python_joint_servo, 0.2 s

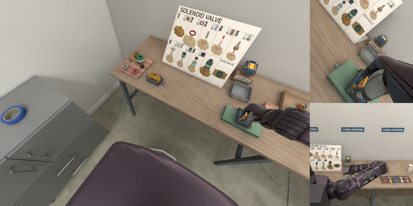R joints 100 59 -124 123 41 -49 75, 471 -184 769, 0 0 -100, 98 20 0, 7, tips 13 25 105, 13 53 105, 5 36 60, -9 34 54, -18 33 48. Torso joints 531. Base. Camera 107 33 1235, 42 26 -87, 53 -85 0
arm.servo_j([1.749, 1.029, -2.167, 2.142, 0.709, -0.853, 1.307])
arm.gripper.move(0.007)
arm.move_thumb(0.013, 0.025, 0.105)
arm.move_index(0.013, 0.053, 0.105)
arm.move_middle(0.005, 0.036, 0.060)
arm.move_ring(-0.009, 0.034, 0.054)
arm.move_little(-0.018, 0.033, 0.048)
torso.move(0.531)
base.move(0.000, 0.000, 0.000)

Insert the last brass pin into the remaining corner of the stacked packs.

arm.servo_j([1.752, 1.028, -2.167, 2.143, 0.714, -0.855, 1.305])
arm.move_middle(0.005, 0.036, 0.062)
arm.move_ring(-0.009, 0.034, 0.056)
arm.move_little(-0.018, 0.033, 0.049)
